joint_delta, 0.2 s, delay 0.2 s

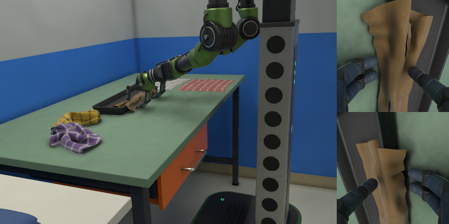R joints -25 -11 80 -99 -22 -74, 517 -96 832, 57 2 -82, -82 -3 -57, 45, tips 0 -31 145, 12 30 146, -12 31 147. L joints -32 -10 80 -92 -36 -77, 502 94 832, 57 6 -82, 82 8 57, 44, tips 0 31 145, 12 -30 147, -12 -30 147. Torso joints 762. Base. Camera -269 1350 1204, 41 -87 -28, -91 -42 -5

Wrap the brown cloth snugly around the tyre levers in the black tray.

R499512462330471666501t500500500i500500500m500500500 L497510464390479605501t500500500i500500500m500499500
